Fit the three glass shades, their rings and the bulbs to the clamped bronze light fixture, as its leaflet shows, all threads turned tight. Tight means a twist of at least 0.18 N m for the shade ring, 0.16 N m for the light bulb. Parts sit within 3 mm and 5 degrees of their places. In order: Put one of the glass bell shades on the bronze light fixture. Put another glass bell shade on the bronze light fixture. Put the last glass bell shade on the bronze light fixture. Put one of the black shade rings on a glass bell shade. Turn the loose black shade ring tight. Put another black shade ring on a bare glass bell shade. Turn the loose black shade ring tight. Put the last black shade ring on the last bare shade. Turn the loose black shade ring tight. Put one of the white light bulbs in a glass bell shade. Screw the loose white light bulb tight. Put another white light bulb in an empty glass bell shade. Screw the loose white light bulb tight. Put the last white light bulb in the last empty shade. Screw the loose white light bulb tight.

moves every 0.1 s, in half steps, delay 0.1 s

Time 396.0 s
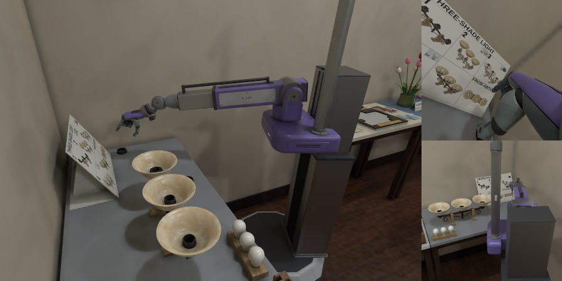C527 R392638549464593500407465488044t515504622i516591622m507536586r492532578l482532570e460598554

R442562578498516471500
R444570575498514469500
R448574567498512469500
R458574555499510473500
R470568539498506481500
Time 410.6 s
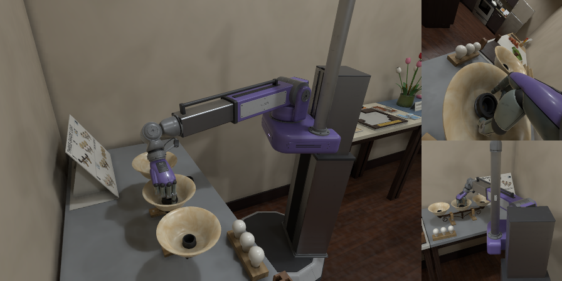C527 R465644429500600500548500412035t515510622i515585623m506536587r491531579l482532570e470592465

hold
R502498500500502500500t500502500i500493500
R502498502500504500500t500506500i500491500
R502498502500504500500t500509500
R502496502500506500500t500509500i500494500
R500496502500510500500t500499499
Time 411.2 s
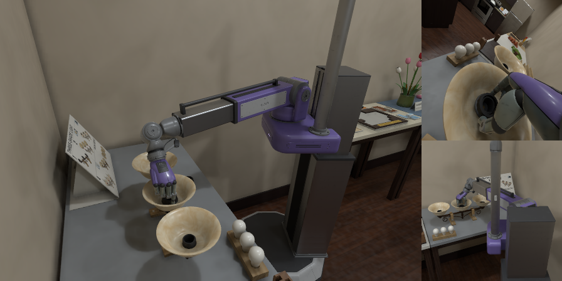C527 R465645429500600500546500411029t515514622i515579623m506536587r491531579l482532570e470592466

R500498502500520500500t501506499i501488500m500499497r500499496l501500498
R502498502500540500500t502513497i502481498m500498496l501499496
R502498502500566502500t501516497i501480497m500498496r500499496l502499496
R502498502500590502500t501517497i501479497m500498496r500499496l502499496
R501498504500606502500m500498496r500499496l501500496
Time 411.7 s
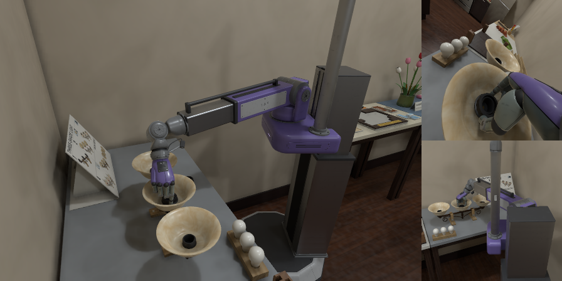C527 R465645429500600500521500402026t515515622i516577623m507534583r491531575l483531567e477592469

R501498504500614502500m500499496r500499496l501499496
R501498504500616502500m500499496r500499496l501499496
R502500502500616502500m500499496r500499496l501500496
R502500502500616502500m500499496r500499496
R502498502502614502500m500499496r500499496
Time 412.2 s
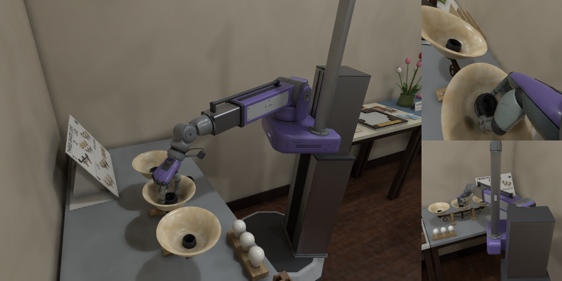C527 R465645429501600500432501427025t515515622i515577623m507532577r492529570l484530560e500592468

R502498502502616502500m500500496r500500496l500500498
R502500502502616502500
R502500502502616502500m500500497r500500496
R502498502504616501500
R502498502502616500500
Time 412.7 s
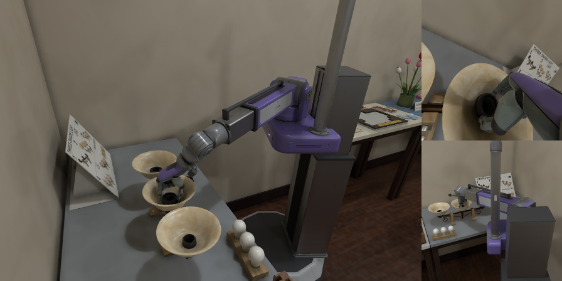C527 R465645429501600499401501517024t515515622i515577623m507532572r492529566l484531557e509592448

R502498500502610500500
R502498500502600498500
R502498500502574498500
R502498500502540498500
hold
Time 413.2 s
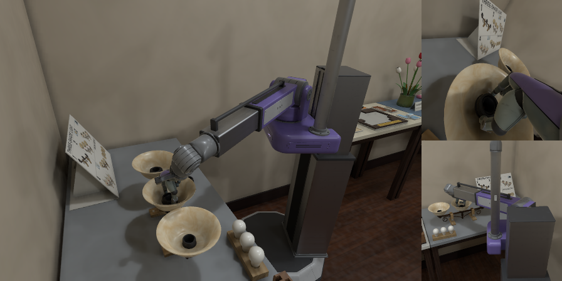C527 R465645429500600499449501586024t514515622i514577623m507532571r492528565l484531556e499592428

hold
R500498500500496500500t501513498i502484499m500501499
R500498500500494500500t501504500i501495500m500500499r500500499
R502498500500486500500t500499500i500501500m500500501r500499500
R502498500500474500500m500500501r499500500
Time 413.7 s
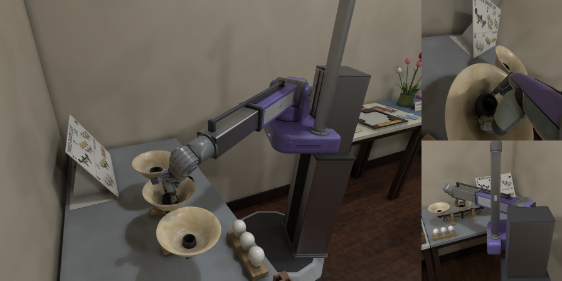C527 R465645429500600500452500588025t514515622i514578623m507532570r492528565l484531556e498592427

R502498502500446500500t500499500r500500499
R500498502500420500500t500498500i501500500r500500499
R502498502500400500500t500497500i500502500
R502498502500390500500t500495500i500506500m500501505r500500503l500500502
R502498502498384502500m500502509l499500508
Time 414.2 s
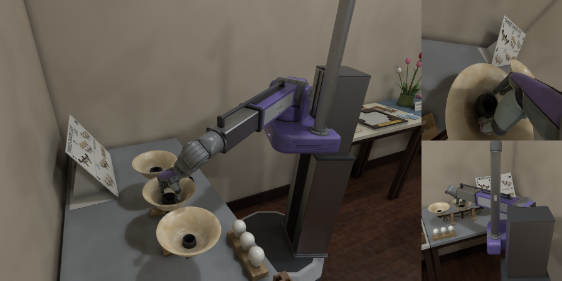C527 R465645429501600501415500553029t514512622i515580623m507532571r492528566l484530556e506592437

R501498504498382502500t500499500m500502511r500503507l499500507
R501498504498384502500m500503509r500502506l499502510
R501498504498384500500m500501503
R499498504496384499500m500501503r499501503l500501505
R499496504496384499500t501501500m499501503r499501503l500501504
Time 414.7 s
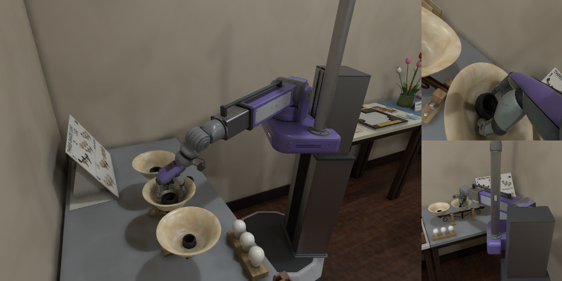C527 R465645429501600502410501457036t514509622i515586623m507535583r492530574l482532567e507592461

R500496502496384499500r499501503l500501502
R500496502496384499500m500501503l500501502
R500498502496384497500i500499500
R500498502496386497500m500501501
R500498500498394498500
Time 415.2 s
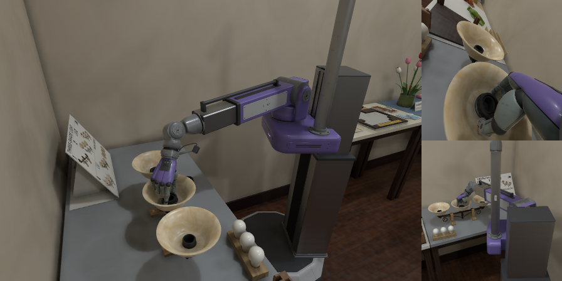C527 R465645429499600501488501401035t515510622i515585623m507536587r491531578l481532570e486592471

R500496502498410498500
R502496502498444498500
hold
hold
hold
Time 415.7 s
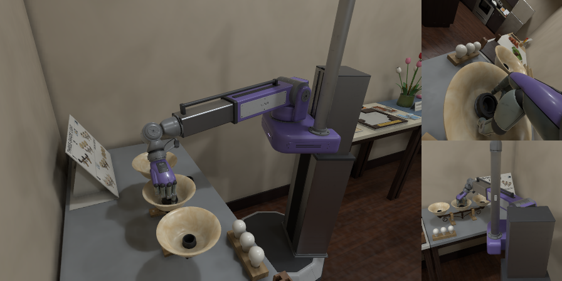C527 R465645429499600499548500412035t515510622i515585623m506537587r491531578l481532570e470592466

R502498502500502498500t500502500i501494500
R502498502500504498500t500506500i501492500
R502498502500506500500t500509500i500493500
R500498502500508500500t500510500i500499500
R500498502500516500500t500501499i500494500l501500500
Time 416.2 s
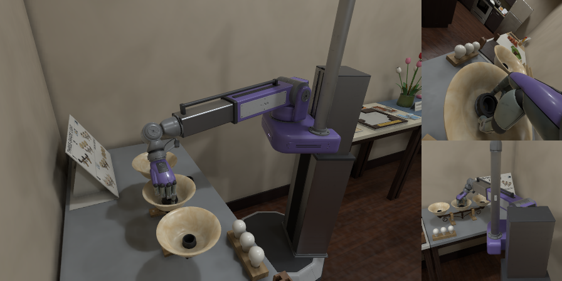C527 R465645429500600500545500411028t515515622i515580623m506537587r491531578l481532570e470593466

R500498502500528500500t501507498i501486499m500498496r501499496l502499498
R502498500500554500500t501513497i502479498l502499496
R502498502500578500500t501515498i501480498m500498496r500499496
R501498504500598502500t500518497i501479497m500498496r500499496l502499496
R501498504502610502500m500498496r500499496l502500496
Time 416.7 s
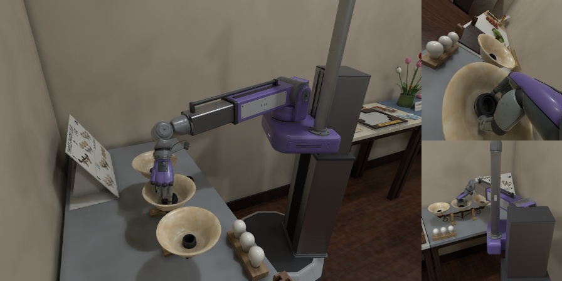C527 R465645429501600500503500400026t516515622i516577623m506534583r492530575l483531566e479592470

R501500504502614502500t501518496i502479497m500499496r500499496l501500496
R501500504500614502500m501499496r500499496l501499496
R502498502500614502500m501499496r500499496l500499496
R502500502502614502500i502478497m500499496r500499496
R502500502502614502500m500499496r500499496l500500498
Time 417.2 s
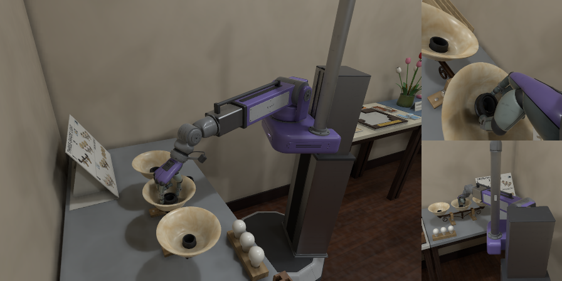C527 R465645429502600500419501442024t516515622i515577623m507532576r492529569l483530560e502592467

R502498502502614502500m500499496r500500496l501501498
R502498502502616502500
R502498502504618501500m500500497r500500497l500501499
R502500502504616501500
R500500502502616500500
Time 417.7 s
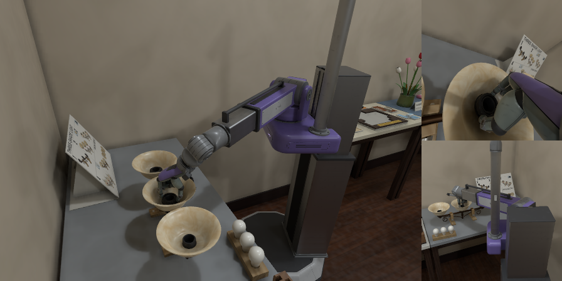C527 R465645429500600499407501536024t516515622i515577623m507531571r492528565l483531557e509592446

R500498502502606500500t500517497i502479497m500501499r500501498
R500498502502588498500
R502498500502554498500
R502498502502522498500
R502498502t503519496
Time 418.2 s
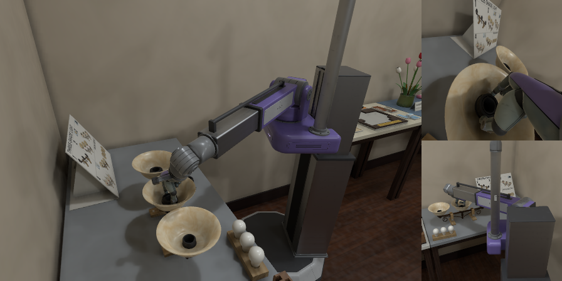C527 R465645429499600499453500588025t514515622i515577623m507532570r492529564l483531556e498593427

hold
hold
Rt501509498i501490499
R502498500500494500500t499500500i500499500r500499500
R500498502500486500500t500499500i500501500r500499500
R500498502500472500500r500500499
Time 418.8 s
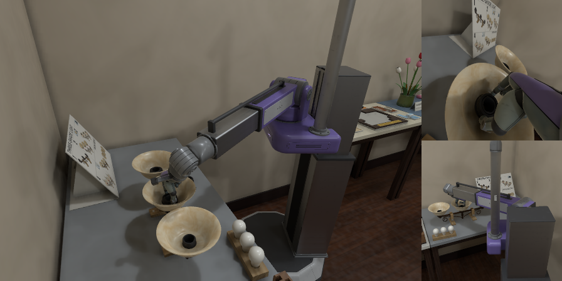C527 R465645429500600500452500588026t515514622i515578623m507532570r492529564l483531556e498593427

R502498502500448500500t499499500i501500500r500501500
R502498502500422500500t499499500i500501500
R502498502500400500500t499495500i500505500m500500501
R502498502498388500500t500495500i500507500m500501508r499500505l500500502
R502498502498384502500i500505500m500501511r499499506l500500505
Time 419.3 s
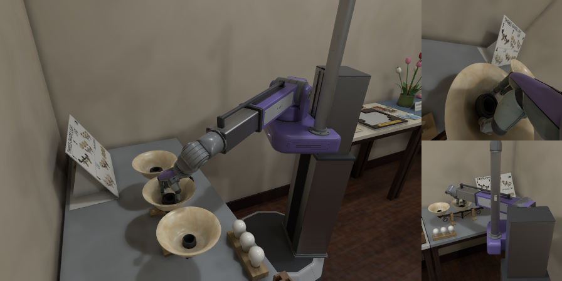C527 R465645429501600501415500553030t514511622i515581623m507532570r493529565l483531557e506593437

R502498502498382502500t501500500i500502500m499502511r499501509l500500510
R502498500498384502500t501502500m499503509r499502508l500500510
R502498502498386500500m499503506r500501503l499501507
R499498504496384499500m500501503r500501503l499501505
R499498504496384499500m500501502r500501502l500501502
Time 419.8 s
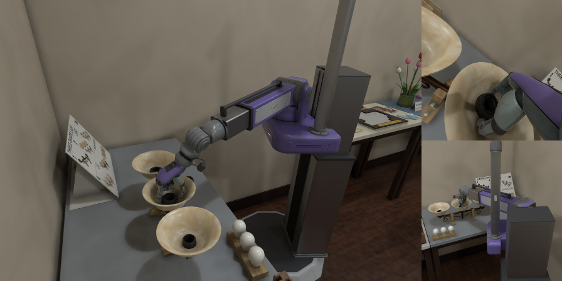C527 R465645429501600502410501456036t515509622i515586623m506535584r491530576l482531567e507592461

R500496502496382499500l500501502
R500496500496384499500l500501502
R500496500496384499500
R500498502496386497500
R502498502498394498500
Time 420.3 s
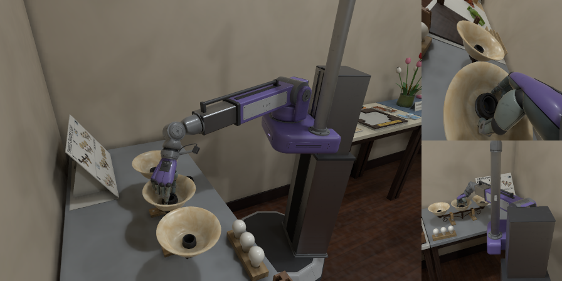C527 R465645429499600501488501401036t515510622i515586623m506536586r491531578l482532570e486592471

R500498502498410498500
R502496502499444496500
hold
R502496502500496498500
hold
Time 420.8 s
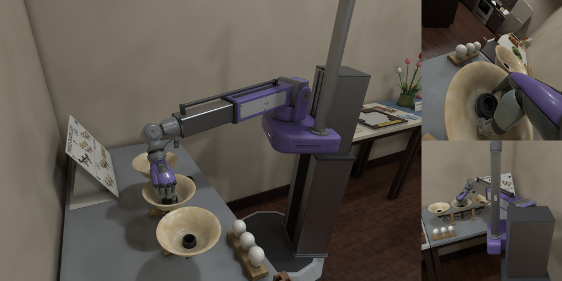C527 R465645429500600500548500412036t515510622i515586623m506536586r491532578l482532570e470593466

hold
R502498502500502500500t500502500i500496500
R502498502500504500500t500506500i500492500
R502498502500506500500t500509500i500490500
R502498502500508500500t500509500i500494500
R502498502500514500500t500498499
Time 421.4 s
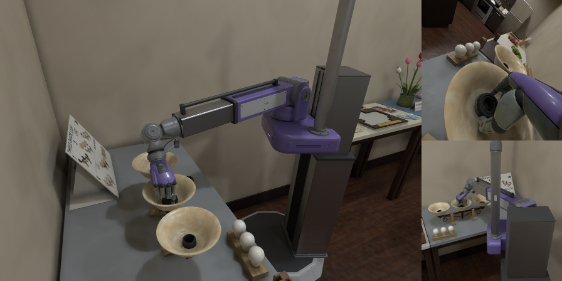C527 R465645429500600500546500411029t515514622i515580623m506536586r491532578l482532570e470593466

R502498502500526500500t501505499i501489500m500499498r500499497l501500498
R500498502500554500500t502512497i502482498m500498496r500499496l502499496
R500498502500580500500t502516497i501480498m500498496r500499496
R501498504500600502500t501517497i501480497m500498496r500499496l502499496
R501500504500610502500t501517497i501480497m500498496r500499496l501499496
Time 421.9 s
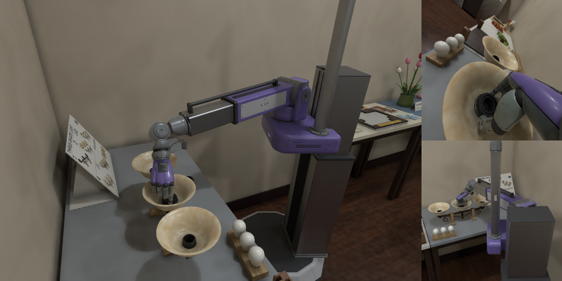C527 R465645429501600500513500401026t515515622i516578623m506535583r491531575l483532567e479593470

R501500504500614502500m501499496r500499496
R502498502500614502500i502479497m501499496r500499496l501499496
R502498502500616502500m500499496r500499496l501500496
R502500502502616502500m500499496r500499496
R502500502502618502500m500499496r500499496l501500497
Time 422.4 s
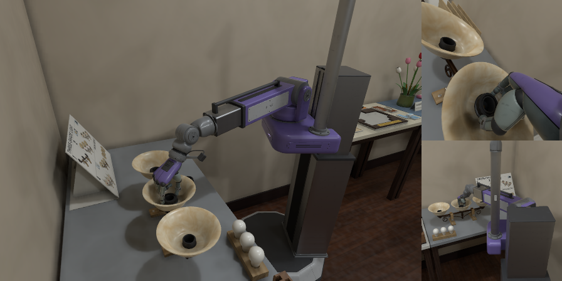C527 R465645429501600500426501433025t516515622i515578623m507533577r492529570l483530561e502592467

R502498502502616502500m500499496r500500496l500500498
R502498502502616502500
R502500502502614502500t500517497m500500497r500500497l500501499
R502500502504616501500
R502498502502616500500m500501498r500500497
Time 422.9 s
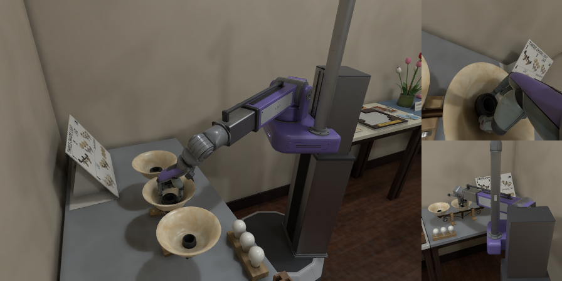C527 R465645429500600499403501526024t515515622i515577623m507531572r492529566l483531557e509593446

R502498502502606498500
R502498502502588498500
R502498500502556498500
hold
R502498502
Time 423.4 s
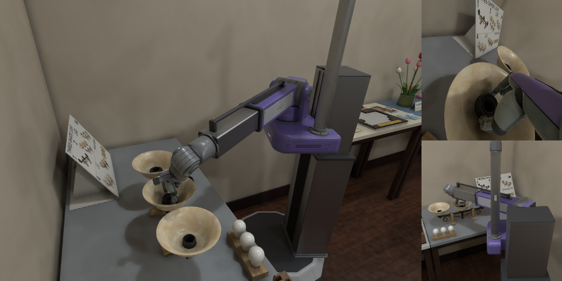C527 R465646429500600499452501588025t514515622i515577623m507532570r492529564l483531556e498593427

hold
hold
R502498502502498500500t501509499i501490500r500500499
R502498502500494500500t499500500i500499500r500500501
R500498500500486500500t500499500i500501500r499500500
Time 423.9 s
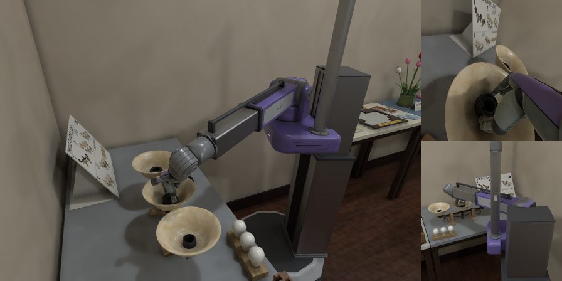C527 R465645429500600500453500588025t515514622i515578623m507532570r492529564l483531556e497593427

R500498502500474500500r500500499
R502498502500446500500t499499500i500501500r500500499
R502498502500420500500
R502498502500400500500t500495500i500505500m500500501r500500501l500500501
R502498502498390502500i500505500m500501508r500500504l500500502
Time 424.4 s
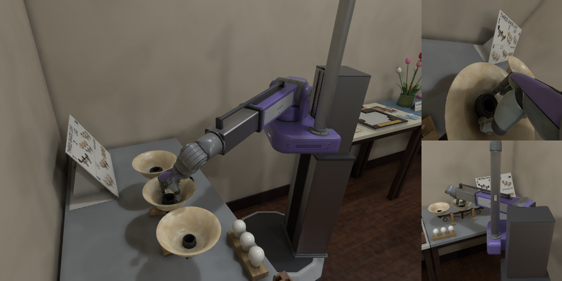C527 R465646429501600501420500560029t514512622i514580623m507532570r492528565l483531557e504593433

R502498502498384502500m500501511r499502509l499500509
R502498502498382502500t501500500m499503512l499501510
R502498500498382502500t501502500m500501505r499502508l499501507
R500498502498384500500m500501503r500501503
R499498504498384500500t500501500m500501503r500501503l500501502
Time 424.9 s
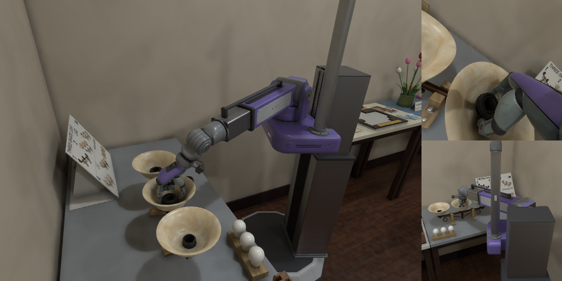C527 R465646429501600501406501465035t515509622i515585623m507534582r491531575l482532566e509593457

R499496504496386499500l500501504
R500496502496384499500m500501503
R500496500496382499500m500501502l500500503
R500498500496384497500m500501502l500500501
R500498502496384497500
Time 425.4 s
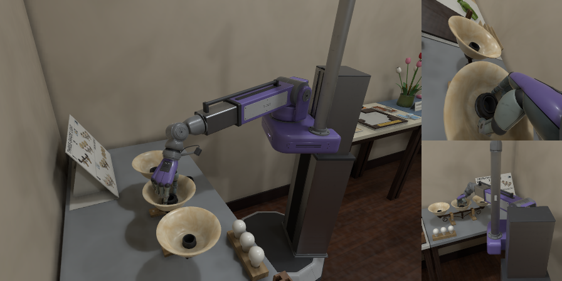C527 R465646429499600502478501402035t515510622i515585623m507535586r491531578l482533570e491592471

R500498502496396497500l501500501
R500496502498412498500
R502496502499446496500
R502496502501476496500
R501498504500494498500
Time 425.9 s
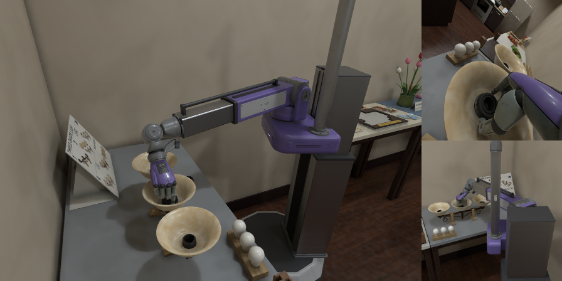C527 R465646429500600500547500412035t515510622i515585623m507536587r491532578l482532570e471593466

R502498502
hold
R502498500500502500500t500503500i500497500
R502498502500504500500t500507500i500493500
R502498502500506500500t500510500i500491500
R502498502500506500500t500509500i500495500
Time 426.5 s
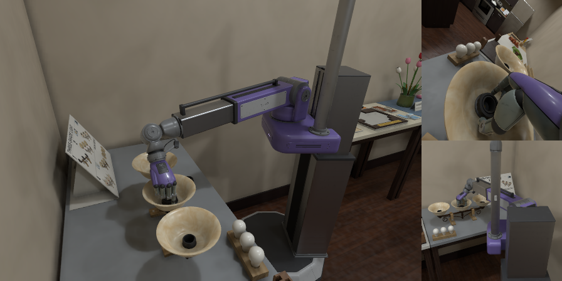C527 R465646429500600500547500412031t515512622i515581623m507536587r491532578l482532570e470593466

R500498502500510500500t501500499i501495500
R500498502500518500500t501507498i501488499m500499497r500499496l501499497
R502498502500540500500t502514497i502481499m500498496l501499496
R502498502500568500500t501516497i502481498m500498496r500499496l502499496
R502498502500592500500t501518497i502479498m500498496r500499496l502499496
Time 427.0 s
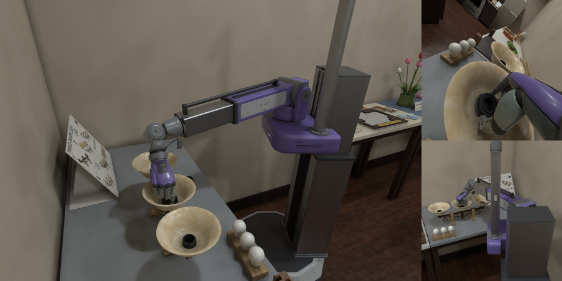C527 R465646429500600500533500406027t515515622i515578623m507535585r491531576l482531568e473593467

R502498502500606502500m500498496r500499496l502500496
R502498502500612502500m500499496r500499496l501499496
R501498504500614502500i501480497m500499496r500499496l501499496
R502500502500616502500m500499496r500499496l500500497
R502500502502614502500m500499496r500499496
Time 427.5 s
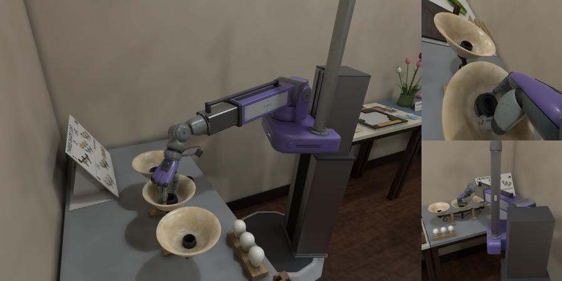C527 R465646429501600500447501415025t515515622i516578623m507533579r492529571l484530562e496593470

R502498502502614502500m500499496r500499496l500500498
R502498502502616502500t501518496m500499496r500500496l500500498
R502498502502618502500
R502498502502616502500m500500497r500500497l500501499
R500498502504614503500
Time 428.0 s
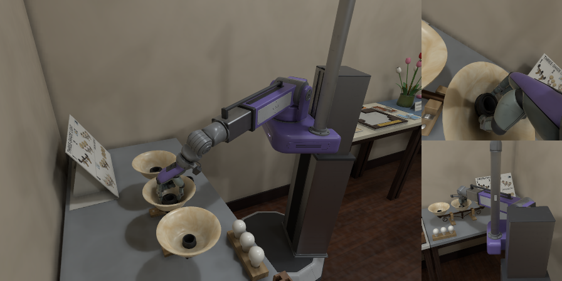C527 R465646429501600499400501498024t516515622i515578623m507531573r492529566l483530557e509593453

R500498502504614501500m500501498r500500497
R502498502502612498500
R502498502502600498500
R502498502502572498500
R500498502502538498500
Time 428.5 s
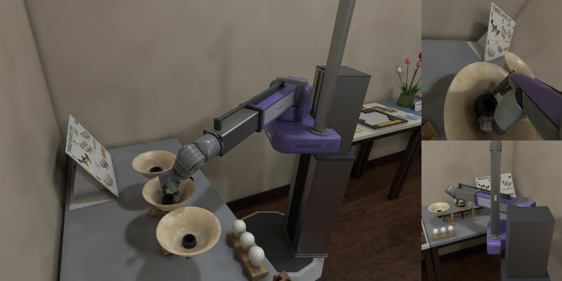C527 R465646429500600499440501580025t515515622i515577623m507532570r492529564l483531556e501593430

hold
R502498502502502500500
hold
hold
R500498502500498500500t501514498i502486499
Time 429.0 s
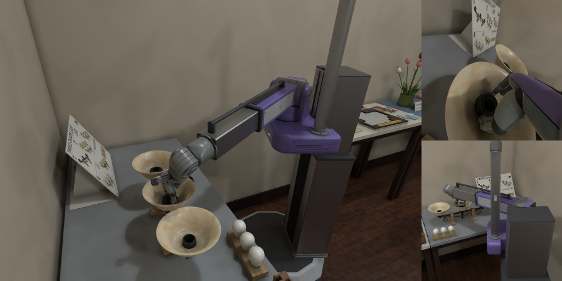C527 R465646429500600500454500589025t515515622i515577623m507532570r492529564l483531556e497593426

R500498502500494500500t500505500i500495500r500500499
R500498502500486500500t500499500i500501500r500499500
R500498500500472500500r499500500
R502498500500446500500i500501500r500500499
R502498502500422500500t499499500i500501500r500501500
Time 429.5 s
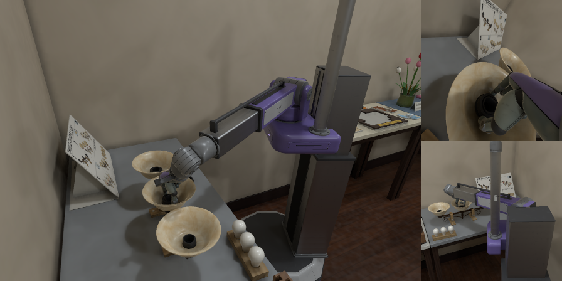C527 R465646429500600500441500581027t515513622i514579623m507532570r492528565l483531557e499593428

R502498502500400500500t499497500i500503500
R502498502498388500500t499494500i500506500m500501505r500500503l500500504
R502498502498386502500m500502510r500500503l500500505
R502498502498382502500t500499500m500503513r499502509l500500506
R502498502498384502500i501500500m499503510l500501508
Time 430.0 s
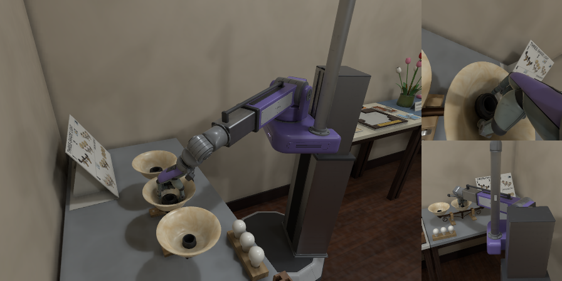C527 R465646429501600501400501505036t514508622i514585623m507533577r492529568l483531560e509593447

R502498502498384500500t501502500m499502507r499501506l500501505
R502498502496386499500r500501503l500501503
R500496502496384499500t500501500m500501502r500501503l500501502
R500496502496384499500m500501501l500501502
R500496502496384499500l500500504
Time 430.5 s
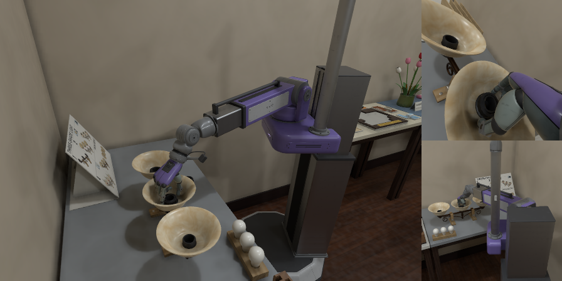C527 R465646429500600502441502419035t515510622i515585623m506536586r491531577l482532567e500593468

R500496502496382499500m500500501
R500496502496384497500l500500503
R500498500499394496500
R500498502499410496500
R502498502498446498500
